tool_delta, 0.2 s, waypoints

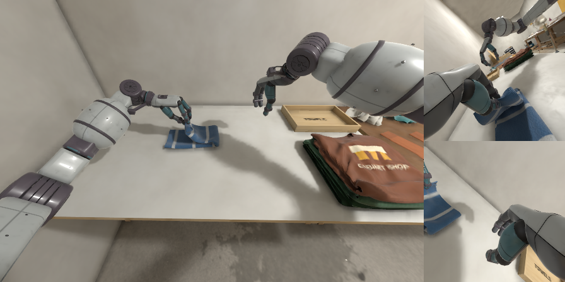R 217 313 568, 0 100 1, -22 -1 98, 52, tips 21 22 153, 29 94 154, 6 94 155. L -123 390 582, 52 86 3, -86 52 -4, 0, tips 22 -45 153, 30 -64 155, 7 -63 155. Base. Head 0 42. Camera 504, 0 67 74, 100 0 0

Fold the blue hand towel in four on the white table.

R528500509500500501501t500500500i500500500m500500500 L501524503503500500500t503465485i497527487m500511494 B500500500 E501500
